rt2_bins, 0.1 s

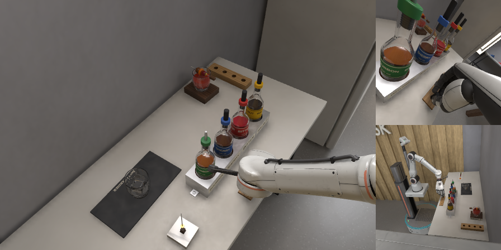R 493 -154 49, 0 0 -100, 25 -97 0, 6, tips 21 53 177, 33 81 178, 9 81 178, -14 57 91, -30 56 82. Base. Camera 318 362 916, 42 -52 -74, -79 -61 -3

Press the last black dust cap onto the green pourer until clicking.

0 128 128 131 128 128 128 255 128 128 128 128 128 128 128 128 128 128 128 126 128 129 126 128 128 128
